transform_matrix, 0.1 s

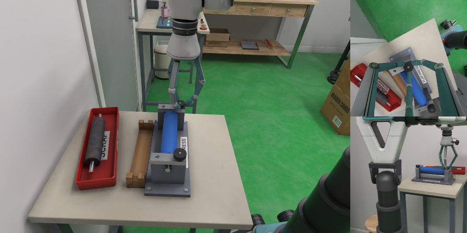R 464 -236 109, 0 0 -100, -41 91 0, 22, tips 0 -17 198, 15 6 199, -14 11 199. Camera 569 295 468, -14 -79 -60, -99 14 3
matrix: -0.912 -0.409 0.000 0.464 -0.409 0.912 0.003 -0.236 -0.001 0.002 -1.000 0.109; gripper: 0.022; thumb: 0.000 -0.017 0.198; index: 0.015 0.006 0.199; middle: -0.014 0.011 0.199

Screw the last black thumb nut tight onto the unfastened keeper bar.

matrix: -0.982 0.188 0.000 0.464 0.188 0.982 0.003 -0.236 0.000 0.003 -1.000 0.110; gripper: 0.034; thumb: 0.000 0.014 0.186; index: -0.029 -0.011 0.176; middle: 0.025 -0.019 0.176
